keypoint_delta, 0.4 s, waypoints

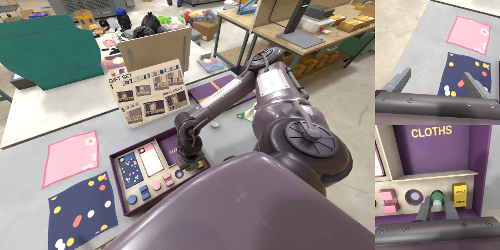R 11 631 235, 1 100 0, 87 -1 49, 25. L -538 463 -70, -42 77 48, 75 0 66, 110. Base. Head -41 53. Camera 700, 0 80 60, 100 0 0

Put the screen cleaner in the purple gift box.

R500504500503499502495499498
